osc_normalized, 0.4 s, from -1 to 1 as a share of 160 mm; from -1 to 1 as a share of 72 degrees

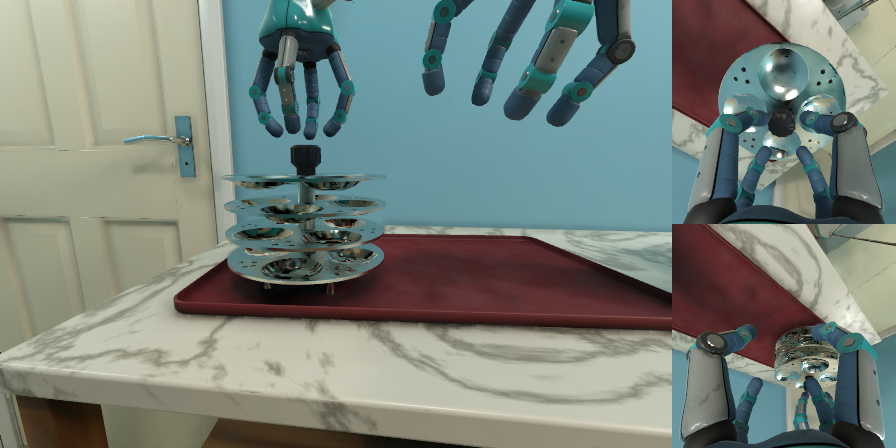R 430 7 193, 20 31 -93, -25 93 26, 80, tips 0 -46 123, 47 0 123, 0 47 123, -46 0 123. L 470 196 184, 0 0 -100, -98 -20 0, 48, tips 0 32 123, 30 0 123, 0 -30 123, -29 0 122. Base. Head 22 11. Camera 165 34 141, 91 36 -20, 37 -93 0

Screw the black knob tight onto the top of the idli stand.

[0.000, 0.000, 0.000, 0.000, 0.000, 0.000, -0.27, 0.000, 0.000, 0.000, 0.000, 0.000, 0.000, 0.000, 0.000, 0.000, 0.000, 0.000, 0.000, -0.192, 0.275, 0.300, 0.000, 0.000, 0.000, -0.11, 0.000, 0.000, 0.000, -0.006, 0.000, 0.006, 0.000, -0.005, 0.006, -0.013, 0.000, 0.007, 0.000, 0.000, 0.000, 0.000, 0.000]
